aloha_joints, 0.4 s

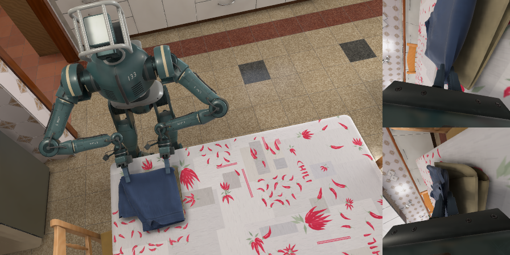R joints 66 33 -111 123 -5 -86 16, 441 -84 73, 85 7 -53, -53 -2 -85, 8. L joints 64 40 -110 126 -7 -82 16, 438 117 72, 84 -6 -54, -54 0 -84, 9. Torso joints 394. Base. Camera 1037 280 1404, -52 -1 -85, 17 98 -11
[1.126, 0.707, -1.920, 2.203, -0.124, -1.433, 0.274, 0.09, 1.145, 0.580, -1.932, 2.148, -0.090, -1.497, 0.286, 0.07, 0.394, 0.000, 0.000, 0.000]

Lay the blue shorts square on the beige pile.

[1.096, 0.703, -1.938, 2.213, -0.176, -1.461, 0.289, 0.05, 1.118, 0.578, -1.946, 2.160, -0.133, -1.524, 0.303, 0.04, 0.394, 0.000, 0.000, 0.000]
